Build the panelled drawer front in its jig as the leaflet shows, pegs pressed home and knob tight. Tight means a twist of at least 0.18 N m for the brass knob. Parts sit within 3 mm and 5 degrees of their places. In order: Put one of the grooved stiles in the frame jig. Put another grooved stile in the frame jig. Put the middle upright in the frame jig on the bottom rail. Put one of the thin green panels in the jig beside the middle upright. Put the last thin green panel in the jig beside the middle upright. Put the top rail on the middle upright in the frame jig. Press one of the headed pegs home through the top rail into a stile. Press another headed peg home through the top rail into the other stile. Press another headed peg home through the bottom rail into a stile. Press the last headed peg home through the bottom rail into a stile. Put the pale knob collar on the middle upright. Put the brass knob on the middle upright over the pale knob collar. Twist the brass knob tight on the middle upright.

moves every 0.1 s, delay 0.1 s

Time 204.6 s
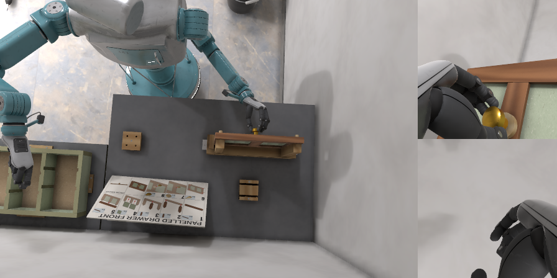C582 R360744251455551427561457433029t516517607i516577608m506544574e316762341 L545824303496499400426567502025t515475625i524435626m506434626e491855408

Lt501492498i499503499m500503498
L500500499500500498500t501486496i499504498m500504497
L500500500500500489500t501486497i499506499m500506498
L500500500499500478500i499506498e504501492
L500500500499500464500m500506498
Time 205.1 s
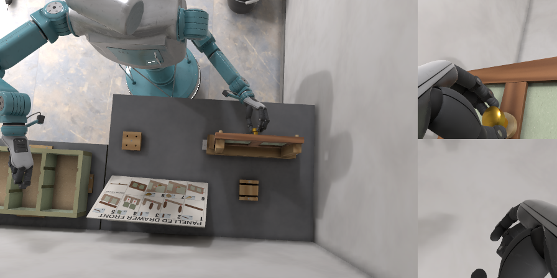C582 R360744251455551427561457433029t516517607i516577608m506544574e316762341 L545824302496499400437577502023t515472624i524435625m506434625e492855407

L500500499498500452500
L500500499498500446500
L500500499498499445500e536496485
L500500500498499445500
L501500500498500445500
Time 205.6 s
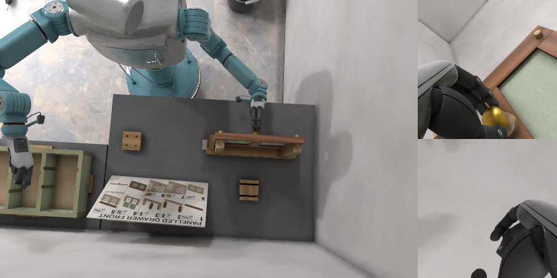C582 R360744251455551427561457433029t516517607i516577608m506544574e316763341 L545824302497499400525597498023t516472624i524435625m506434625e507854400

L501500500498500445500
L501500499498500445500e537483497
L500500499498500445500
L500500500499500445500
L500500500499500446500
